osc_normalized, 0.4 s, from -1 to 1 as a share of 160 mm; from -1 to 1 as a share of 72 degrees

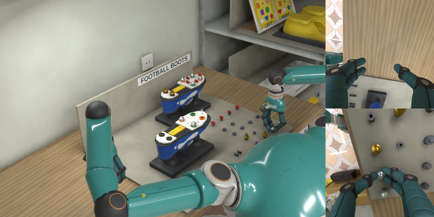R 425 -310 35, 0 -1 -100, 99 16 0, 9, tips 0 -13 145, 12 12 146, -12 13 147. L 349 458 177, 0 -1 -100, 91 41 0, 62, tips 0 40 145, 12 -39 146, -12 -39 147. Base. Camera -741 850 1076, 76 -42 -50, -51 -86 -5

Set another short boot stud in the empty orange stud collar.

[0.013, 0.058, 0.167, 0.000, 0.000, 0.018, 1.00, 0.000, 0.000, 0.000, 0.000, 0.000, 0.000, 0.000, 0.000, 0.000, 0.000, 0.000, 0.000, 0.000, 0.000, 0.000, 0.00, 0.000, 0.000, 0.000, 0.000, 0.000, 0.000, 0.000, 0.000, 0.000, 0.000, 0.000, 0.000]
